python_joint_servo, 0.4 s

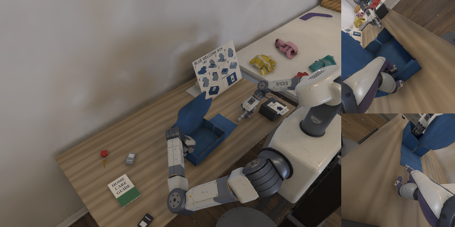R joints 56 68 -90 77 129 -52 -97, 456 -399 -5, 0 0 -100, 17 98 0, 0, tips 33 78 95, 27 146 94, 6 40 64, -10 37 58, -22 37 55. L joints 35 32 -44 93 70 -81 -54, 485 125 40, -1 12 -99, 4 99 12, 4, tips 16 -34 124, 20 -54 126, 3 -52 124, -13 -50 121, -28 -51 109. Torso joints 729. Base. Camera -38 720 1169, 52 -47 -72, -66 -75 1
right.servo_j([0.974, 1.194, -1.566, 1.351, 2.258, -0.905, -1.690])
right.gripper.move(0.000)
right.move_thumb(0.033, 0.078, 0.095)
right.move_index(0.027, 0.146, 0.094)
right.move_middle(0.006, 0.040, 0.064)
right.move_ring(-0.010, 0.037, 0.058)
right.move_little(-0.022, 0.037, 0.055)
left.servo_j([0.603, 0.557, -0.771, 1.629, 1.226, -1.410, -0.936])
left.gripper.move(0.004)
left.move_thumb(0.016, -0.034, 0.124)
left.move_index(0.020, -0.054, 0.126)
left.move_middle(0.003, -0.052, 0.124)
left.move_ring(-0.013, -0.050, 0.121)
left.move_little(-0.028, -0.051, 0.109)
torso.move(0.729)
base.move(0.000, 0.000, 0.000)

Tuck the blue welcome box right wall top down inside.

right.servo_j([0.974, 1.194, -1.566, 1.350, 2.259, -0.906, -1.690])
right.move_ring(-0.010, 0.038, 0.059)
right.move_little(-0.022, 0.037, 0.056)
left.servo_j([0.748, 0.454, -0.767, 1.350, 1.396, -1.618, -0.938])
left.gripper.move(0.000)
left.move_thumb(0.019, -0.065, 0.110)
left.move_index(0.020, -0.035, 0.118)
left.move_middle(0.004, -0.045, 0.121)
left.move_ring(-0.012, -0.047, 0.119)
left.move_little(-0.027, -0.051, 0.109)
